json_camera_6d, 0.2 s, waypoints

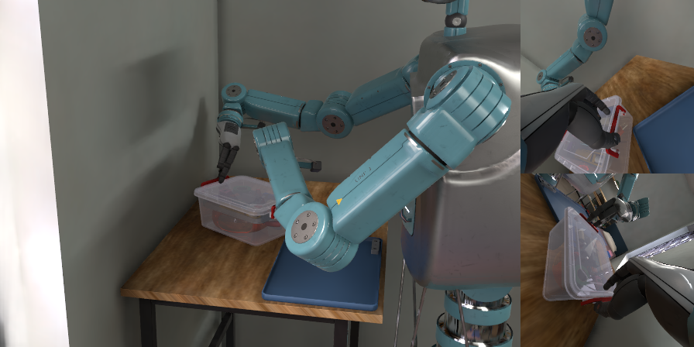R -94 8 1637, -28 96 5, 9 8 -99, 16, tips 15 26 124, 15 71 126, 6 44 74. L 58 53 1478, 3 86 51, -12 51 -85, 24, tips 10 -20 124, 15 -75 126, 6 -43 74. Base. Camera 598, 1 -95 -30
{"right": {"position": [-0.094, 0.008, 1.637], "rotation": [0.956, 0.272, 0.113, 0.095, 0.079, -0.992], "gripper": 0.016, "thumb": [0.015, 0.026, 0.124], "index": [0.015, 0.071, 0.126], "middle": [0.006, 0.044, 0.074]}, "left": {"position": [0.058, 0.053, 1.478], "rotation": [0.992, 0.039, -0.116, -0.120, 0.514, -0.850], "gripper": 0.024, "thumb": [0.010, -0.020, 0.124], "index": [0.015, -0.075, 0.126], "middle": [0.006, -0.043, 0.074]}, "base": [0.000, 0.000, 0.000]}

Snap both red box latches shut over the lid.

{"right": {"position": [-0.097, 0.012, 1.639], "rotation": [0.958, 0.266, 0.104, 0.093, 0.056, -0.994], "gripper": 0.000, "thumb": [0.019, 0.033, 0.123], "index": [0.015, 0.070, 0.126], "middle": [0.006, 0.044, 0.074]}, "left": {"position": [0.058, 0.057, 1.478], "rotation": [0.995, 0.032, -0.091, -0.096, 0.459, -0.883], "gripper": 0.024, "thumb": [0.008, -0.020, 0.124], "index": [0.015, -0.074, 0.126], "middle": [0.006, -0.043, 0.075]}, "base": [0.000, 0.000, 0.000]}
